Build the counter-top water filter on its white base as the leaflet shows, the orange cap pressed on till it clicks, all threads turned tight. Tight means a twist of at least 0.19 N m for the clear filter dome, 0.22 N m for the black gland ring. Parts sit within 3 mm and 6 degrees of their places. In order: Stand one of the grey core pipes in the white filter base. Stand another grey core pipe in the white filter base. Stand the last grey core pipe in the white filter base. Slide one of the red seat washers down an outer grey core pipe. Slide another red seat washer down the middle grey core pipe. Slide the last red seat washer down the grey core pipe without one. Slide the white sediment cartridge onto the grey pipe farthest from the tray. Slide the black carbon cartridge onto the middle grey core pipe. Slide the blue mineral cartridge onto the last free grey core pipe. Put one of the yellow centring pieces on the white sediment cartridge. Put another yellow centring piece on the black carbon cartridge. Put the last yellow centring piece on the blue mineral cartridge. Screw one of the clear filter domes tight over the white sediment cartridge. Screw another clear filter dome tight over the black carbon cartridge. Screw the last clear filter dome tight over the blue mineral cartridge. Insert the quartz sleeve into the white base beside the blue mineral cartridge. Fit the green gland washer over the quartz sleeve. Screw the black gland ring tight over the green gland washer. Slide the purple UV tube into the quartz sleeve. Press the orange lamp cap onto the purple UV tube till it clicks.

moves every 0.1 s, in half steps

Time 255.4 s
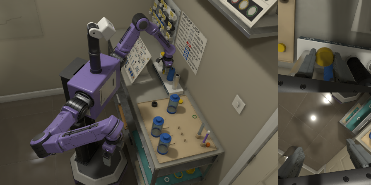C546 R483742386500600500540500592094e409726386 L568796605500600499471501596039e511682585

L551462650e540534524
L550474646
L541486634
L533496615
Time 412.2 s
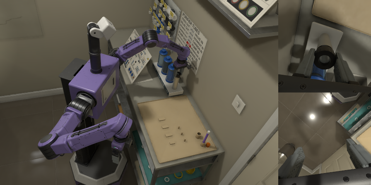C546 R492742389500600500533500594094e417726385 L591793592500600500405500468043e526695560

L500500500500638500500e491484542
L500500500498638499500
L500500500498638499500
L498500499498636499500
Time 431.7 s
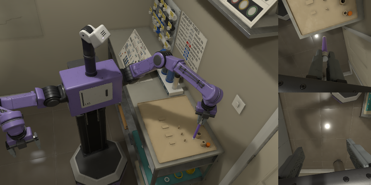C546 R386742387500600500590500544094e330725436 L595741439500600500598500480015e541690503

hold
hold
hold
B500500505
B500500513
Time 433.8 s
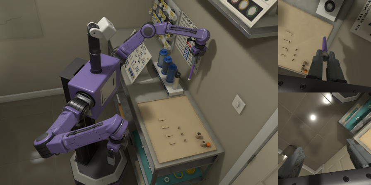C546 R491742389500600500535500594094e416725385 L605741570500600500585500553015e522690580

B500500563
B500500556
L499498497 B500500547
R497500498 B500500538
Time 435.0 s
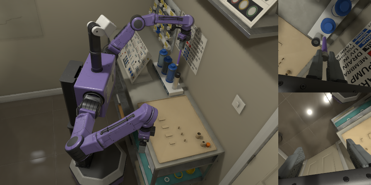C546 R518742404500600500512500599094e446725384 L589741606500600500571500571015e506690598

L501502491500486500500
L503506475500470500500
L504508459500450500500
L505512447500438500500
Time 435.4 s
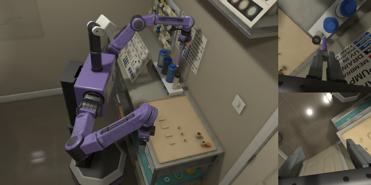C546 R518742404500600500513500599094e446725384 L590742603500600500558500581015e506690595

L505516443500434500500
L505522447500436500500
L505528462500452500500
L501532477498470499500
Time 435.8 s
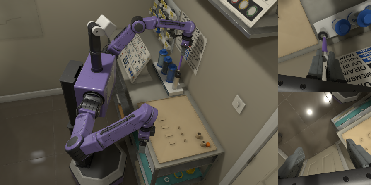C546 R518742404500600500513500599094e446725384 L591746593500600501523499597015e507688587

L500524490498486499500
L499512497
hold
hold
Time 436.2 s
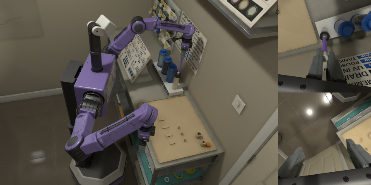C546 R518742404500600500513500599094e446725384 L591749592501600500517500599015e507688586

hold
L499508502
L496516502
L496520502
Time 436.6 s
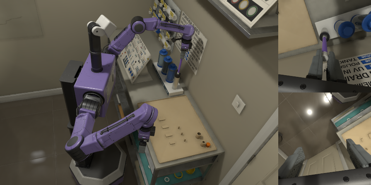C546 R518742404500600500513500599094e446725384 L591751592500600500517500599015e507688586

L499516502
L499512502
L500508500
hold
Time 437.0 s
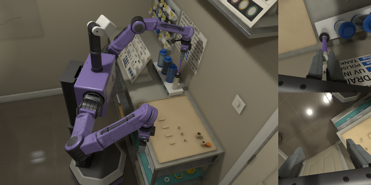C546 R518742404500600500513500599094e446725384 L590753592501600500517500599015e507688586

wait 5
L499500502
hold
hold
L499512502
L500526500
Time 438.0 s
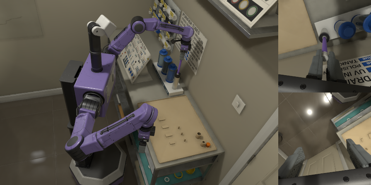C546 R518742404500600500513500599094e446725384 L590754593501600500517500599015e507688587

L500544500
L500556500
L500564500
L500568500
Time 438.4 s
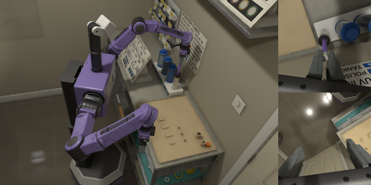C546 R518742404500600500513500599094e446725384 L590765592500600500517500599015e508689587

L500568500
L500568500
L500568500500500500500
L500568500
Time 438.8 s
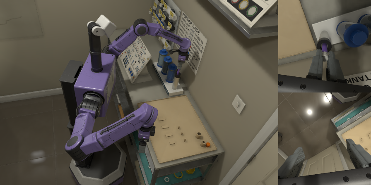C546 R518742404500600500513500599094e446725384 L590777592500600500517500599015e511692587

L500564500
L501558498
L499548497
L498534499500500500522
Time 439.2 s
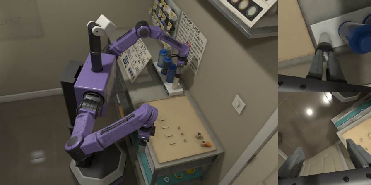C546 R518742404500600500513500599094e446726384 L591788592500600500517500599015e515696587

L500518500
hold
hold
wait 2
L499476502
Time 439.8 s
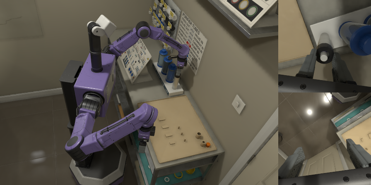C546 R518742404500600500513500599094e446726384 L591789592500600500517500599037e516697587

L495452507500496500500
L487442530500486500500
L473454559500472500500
L461474592500456500500
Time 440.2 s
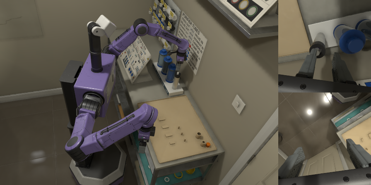C546 R518742404500600500513500599094e446725384 L588780599501600500506500600037e512693588

L454490609500446500500
L458500603500450500500
L466502581500460500500
L480500547501476503500
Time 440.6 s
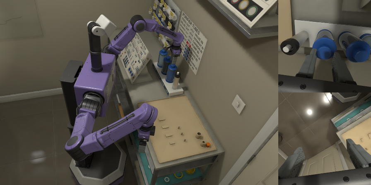C546 R518742404500600500513500599094e446725384 L580780616501600500476501597037e507690594

hold
L498498503502498501500
L500500500
hold
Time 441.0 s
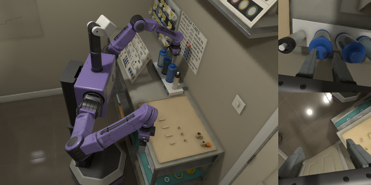C546 R518742404500600500513500599094e446725384 L580780617500600500474500597037e507690594

hold
B500500496
B500500489
B500500480
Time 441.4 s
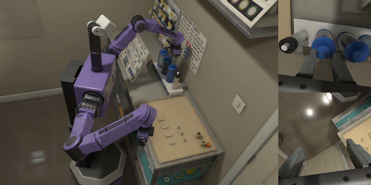C546 R515742403500600500514500599094e444725384 L582780615500600500476500597037e508690593

B500500472
R498500496 L501498496 B500500464
B500500456
B500500449
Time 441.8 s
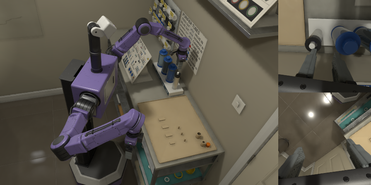C546 R502742394500600500526500597094e431726384 L592780597500600500487500599037e515690586

R498500499 B500500443
L501500498 B500500437
B500500431
R498500499 B500500427
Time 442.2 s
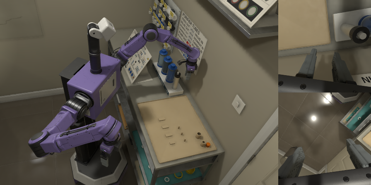C546 R477742384500600500543500590094e406726387 L605780566500600500506500600037e526690570

B500500423
B500500420
R498500502 B500500417
L498500500500502500500 B500500415
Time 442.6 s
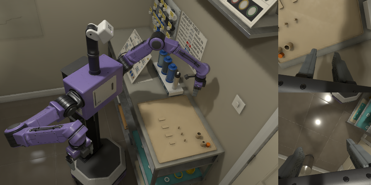C546 R444742378500600500564500577094e377726397 L611780525500600500530500596037e536690548

B500500414
B500500415
L500498500 B500500416
B500500417
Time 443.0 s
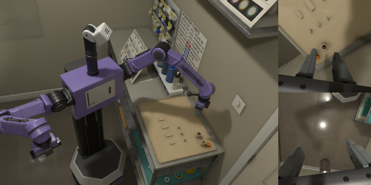C546 R414742380500600500579500562094e349726416 L608780486500600500551500586037e540690522

B500500419
B500500423
B500500427
B500500432
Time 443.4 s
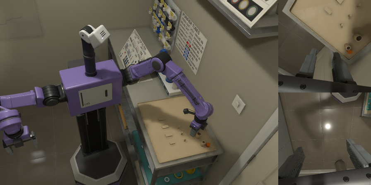C546 R379742390500600500592500540094e328726439 L595780444500600500571500571037e539690498

L501500502 B500500437
B500500443
B500500450
R502498499 L501500502 B500500457
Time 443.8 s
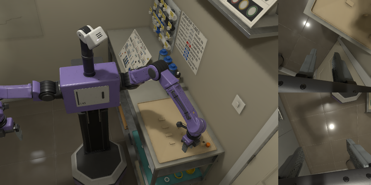C546 R359742401500600500597500524094e316726458 L581779419500600500581500558037e534690481

B500500465
L502500503 B500500472
R503500500 B500500480
B500500489
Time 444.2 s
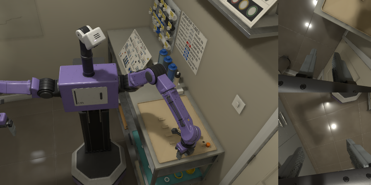C546 R351742407500600500599500517094e311726469 L573779409500600500585500552037e530690472

R503500500 L502502503500498500500
hold
hold
hold
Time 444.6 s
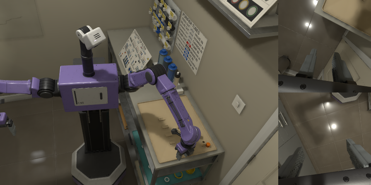C546 R351742407500600500599500517094e311726470 L573780409500600500585500553037e530690472

L500498500
hold
hold
hold
L516510513500492500500
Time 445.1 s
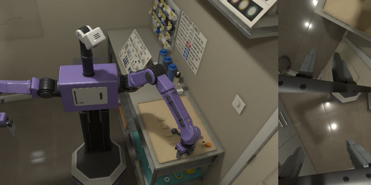C546 R351742407500600500599500517094e311726470 L573780409500600500585500553037e530690472

L534522529500480500500
L554538549500468500500
L573550562500458500500
L587560574500450500500
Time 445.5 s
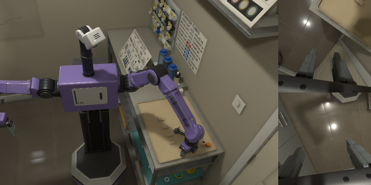C546 R351742407500600500599500517094e311726470 L582785416500600500575500567037e534692473

L597566584500444500500
L600568587500442500500
L601568588499440498500
L601570588499440498500
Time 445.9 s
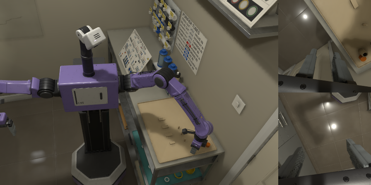C546 R351742407500600500599500517094e311726470 L600798431499600500546500589037e543698474

L601568588499440498500
L601568588500440500500
L601570588500440500500
L601572588502442499500
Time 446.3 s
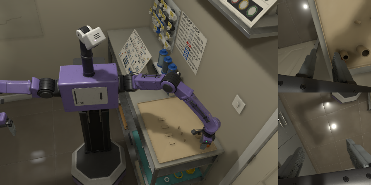C546 R351742407500600500599500517094e311726470 L618810448499600500510500600037e554709477

L597572583500444497500
L584570573500450497500
L570568559499458498500
L546560538499474498500
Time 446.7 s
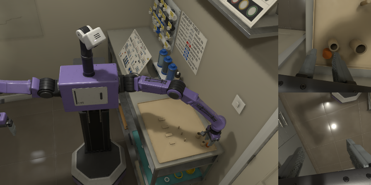C546 R351742407500600500599500517094e311726470 L632822460499600500480499598037e564726481

L525550518499486498500
L509530505
hold
L500502497
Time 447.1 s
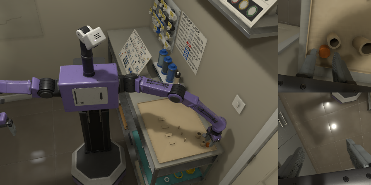C546 R351742407500600500599500517094e311726470 L637830464500600500471500596037e567734483

L499500498
hold
L500502500
L500514500
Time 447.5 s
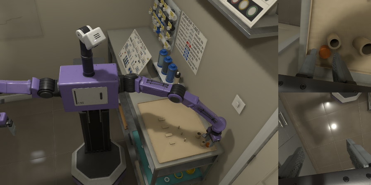C546 R351742407500600500599500517094e311726470 L637830464500600500472500596037e566734483

L500526500
L498534501
L500532500
L500520500
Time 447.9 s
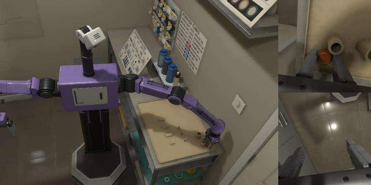C546 R351742407500600500599500517094e311726470 L637836464500600500471500596037e567738483

hold
L500500500
L500500500500500500464
hold
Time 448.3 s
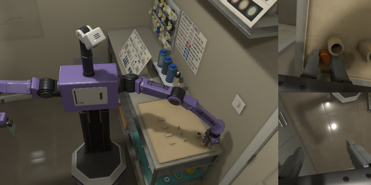C546 R351742407500600500599500517094e311726470 L637837464500600500472500596027e567739483

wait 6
L499500498
hold
hold
hold
L499480498
L497456500500502500500
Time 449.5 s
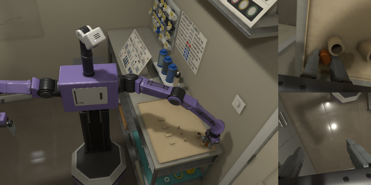C546 R351742407500600500599500517094e311726470 L637836464500600500471500596027e567738483

L488424497500508500500
L473404498500514500500
L453388496500526500500
L435382496501538502500
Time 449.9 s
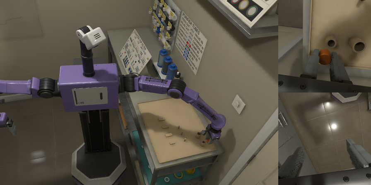C546 R351742407500600500599500517094e311726470 L634823463500600499477501597027e563721483

L421382494501548502500
L411386494503554500500
L407388492503556500500
L404390492502556503500
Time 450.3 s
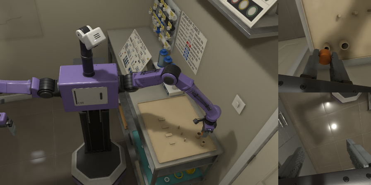C546 R351742407500600500599500517094e311725470 L618799462501600499511500599027e551698486

L411398491502552503500e417418518
L421410494502548503500e414434502
L437428494501540502500e422452488
L452446495501530502500e438468486
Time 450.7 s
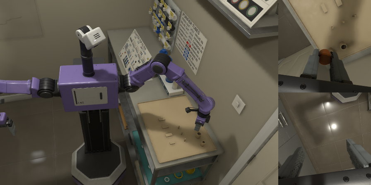C546 R351742407500600500599500517094e311726470 L603782461501600500540500591027e536685488

L471468495501518502500e463484489
hold
hold
hold
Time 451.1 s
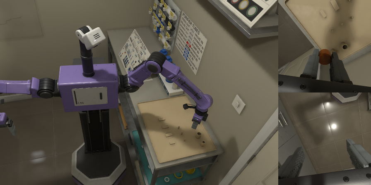C546 R351742407500600500599500517094e311726470 L599778460500600500547500588027e531683486

hold
hold
B500500506
B500500516
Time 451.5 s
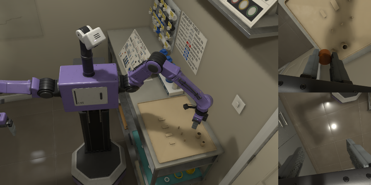C546 R352742407500600500599500517094e311726469 L600778461500600501547500588027e531683487

B500500529
R504498499 L502502503 B500500540
B500500550
L502500503 B500500559
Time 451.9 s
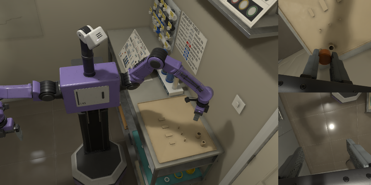C546 R364742398500600500596500528094e317725456 L605778479500600501537499593027e534683497

R503500501 L502500503 B500500567
B500500573
B500500577
L501500502 B500500579
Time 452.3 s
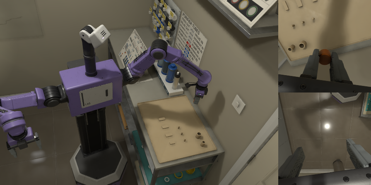C546 R391742386500600500588500547094e333725432 L609778515500600500517500599027e536683518

B500500580
R500500500 B500500579
B500500577
B500500572
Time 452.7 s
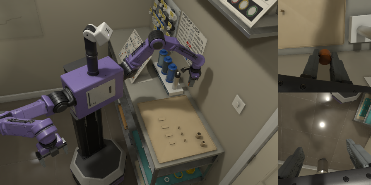C546 R423742379500600500575500566094e356725411 L605778556500600500494500600027e533683541

B500500565
R498500500 B500500557
B500500548
L498498498 B500500538
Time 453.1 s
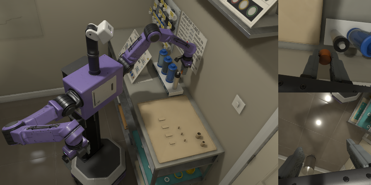C546 R447742379500600500562500578094e375725398 L596778585500600500477500597027e527683558

L500498496 B500500527
R496500498 B500500515
L500500496
R496500498
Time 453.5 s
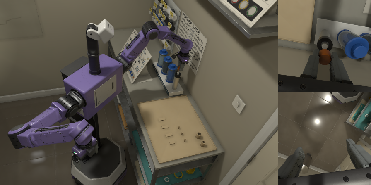C546 R454742379500600500558500581094e382725395 L592778593500600500471500596027e525683562

hold
hold
R500500502
hold
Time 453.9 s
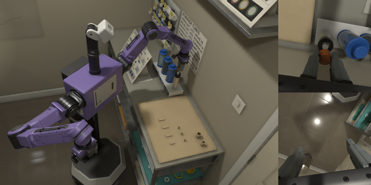C546 R454742379500600500558500581094e381726395 L592778592500600500472500596027e525683562

hold
hold
L500510500
L498520502
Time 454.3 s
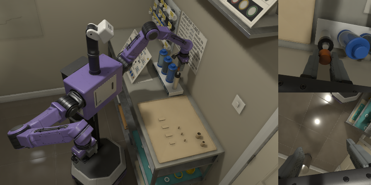C546 R454742379500600500558500581094e381726395 L592779592500600500472500596027e525683562

L498528502
L500526502
hold
L500506500
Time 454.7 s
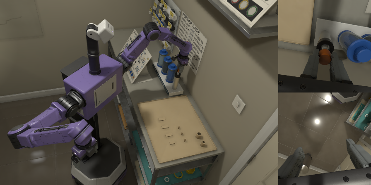C546 R454742379500600500558500581094e381726395 L592783592500600500472500596027e527684563

hold
hold
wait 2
L498502500
L494504499
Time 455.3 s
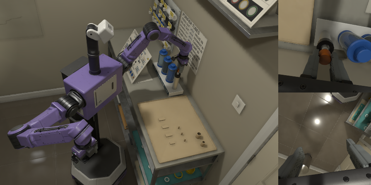C546 R454742379500600500558500581094e381726395 L592783592500600500472500596027e527684563

L492504497
L490504497
L494504497
L498506500
